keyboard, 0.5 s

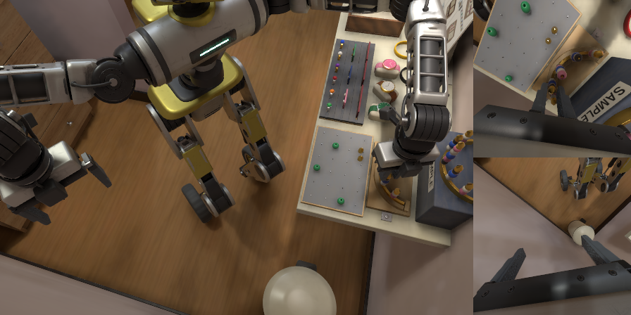R -340 541 222, 0 100 0, 82 0 57, 110. L 288 729 334, 0 100 0, 99 0 12, 19. Base. Camera 812, -8 88 47, 100 9 0

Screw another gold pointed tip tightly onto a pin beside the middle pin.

L> f1 q47
